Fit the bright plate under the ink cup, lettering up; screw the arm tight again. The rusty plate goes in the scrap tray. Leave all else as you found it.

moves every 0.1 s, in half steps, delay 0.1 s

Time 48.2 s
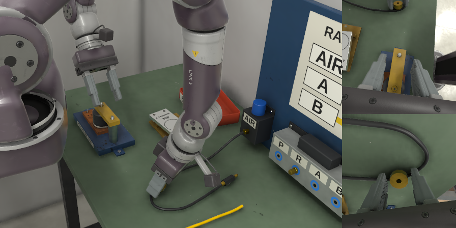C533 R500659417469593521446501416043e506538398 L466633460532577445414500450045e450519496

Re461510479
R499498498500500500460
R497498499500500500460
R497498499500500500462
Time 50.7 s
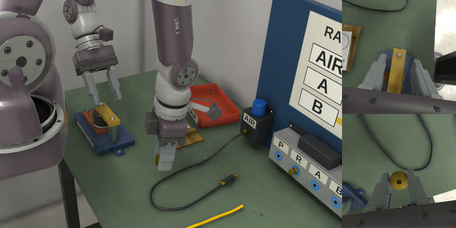C533 R502643420492600502525504403030e491521404 L466633460532577445414500450045e450519496

R504486503499472489500
R501490502500476491500
R500492500501484493500
hold
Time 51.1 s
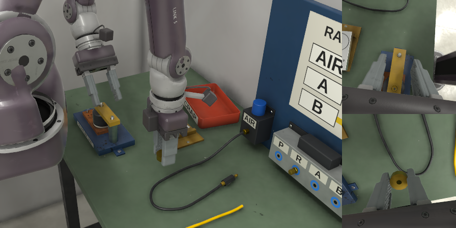C533 R502641421500600501544501410030e489518405 L466634460532577445414500450045e450519496

R499498498
hold
hold
L497504499
L497512499
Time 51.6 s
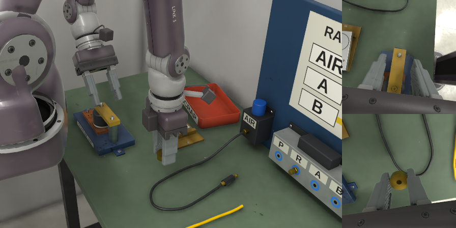C533 R502641421500600501545501411030e488517406 L466634460532577445414500450045e450520496

L497520499
L497526499
L497526499
L497522499
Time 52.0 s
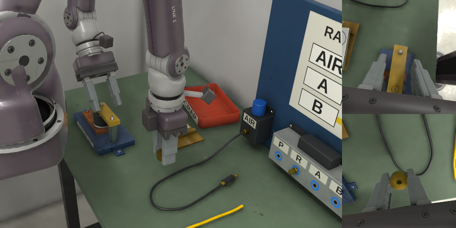C533 R502641421500600501545501411030e488517406 L466639460532577445414500450045e451524497

L499514498
L499506498
hold
hold
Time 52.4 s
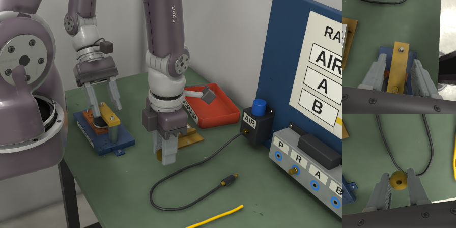C533 R502641421500600501545501411030e488517406 L466641460532577445414500450045e451528498

L499498498500500500460
L499498498500500500460
L499500498500500500466
hold
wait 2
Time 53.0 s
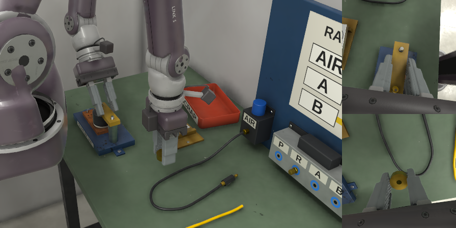C533 R502641421500600501545501411030e488517406 L466641460532577445414500450027e451528498

L498490496
L498478496
L500460500
L501450506
L505456524500496500500
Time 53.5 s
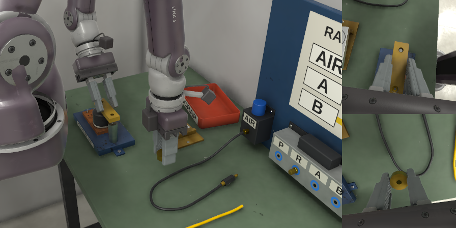C533 R502641421500600501545501411030e488517406 L466637460532577445414500450027e450523497

L510472544500494500500
L515496564501492502500
L518518575501490502500
L520544579501490502500
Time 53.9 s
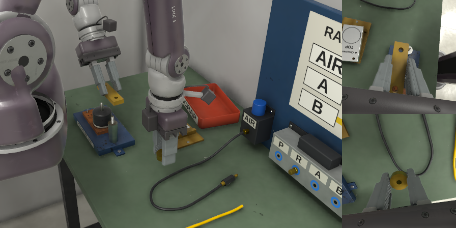C533 R502641421500600501545501411030e488517405 L468632472534578447416499445027e446518502

L519562577503490501500
L516572572504490500500
L513572560504490498500
L509564538
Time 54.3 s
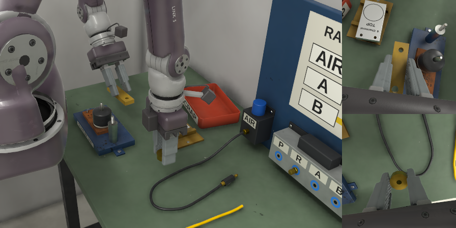C533 R502641421500600501545501411030e488517405 L472646488537578450420499440027e446533510

L505552520503496501500
L503532505
L499514498
L498504496
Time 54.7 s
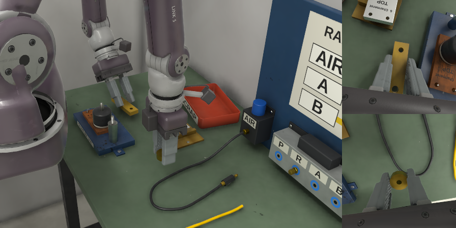C533 R502641421500600501545501411030e488517405 L474656492538579451422499438027e446541512

hold
hold
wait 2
L499500498
L499504498
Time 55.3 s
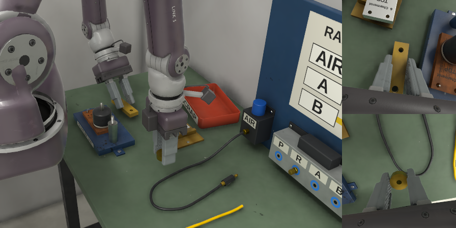C533 R502641421500600501545501411030e488517405 L473656492538579451422499438027e446541512

L499508498
L499510498
L499508498
L499506498
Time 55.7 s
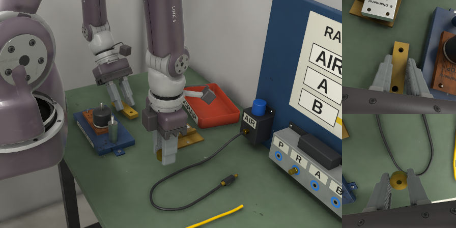C533 R502641421500600501545501411030e488517405 L473658492538579451422499438027e446544512

hold
hold
L499500498500500500519
hold
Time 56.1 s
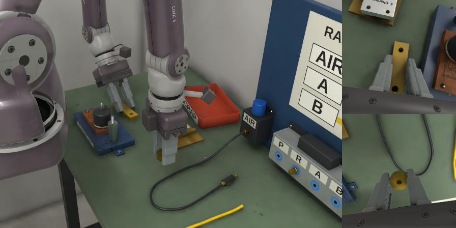C533 R502641421500600501545501411030e488517405 L473659492538579451422499438027e446544512

hold
hold
L498496496
L498486496
L498474496
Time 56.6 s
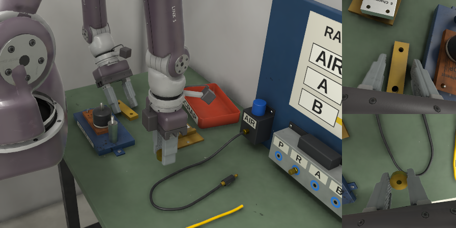C533 R502641421500600501545501411030e488517405 L473659492538579451422499438046e446545512

L496454486499502498500
L490434474499504498500
Re490506489 L480422454499508498500e498460492
L471422434497510499500e496424478
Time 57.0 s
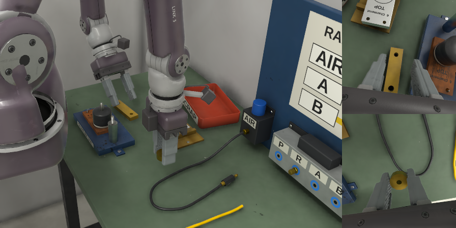C533 R502641421500600501545501411030e488517406 L472650490538578451421500439046e445536510

L466428423497512499500e494430469
L465444421497514499522e494450469
L469472431496512500500
L473498444496510500500
